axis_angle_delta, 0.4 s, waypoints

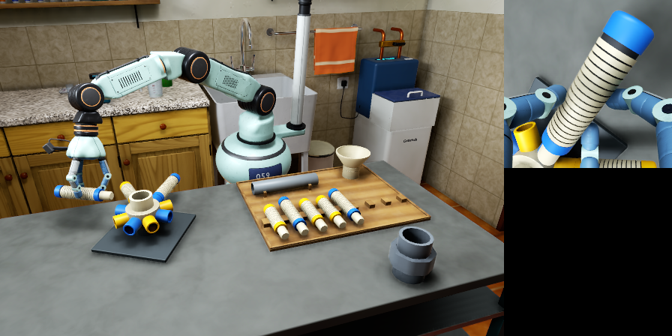R 388 -636 109, 30 -17 -94, -80 49 -35, 38, tips 0 -30 146, 21 14 145, -21 15 145. Base. Camera 1357 -486 594, -85 29 -44, 33 94 -2

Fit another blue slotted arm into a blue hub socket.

position: 0.1 -0.1 -0.9; rotation: -0.54 0.20 -0.81 1.0; gripper: 2.3; thumb: 0.0 1.3 -0.4; index: -1.1 -0.9 -0.5; middle: 1.1 -0.9 -0.5
base: 0.0 0.0 0.0
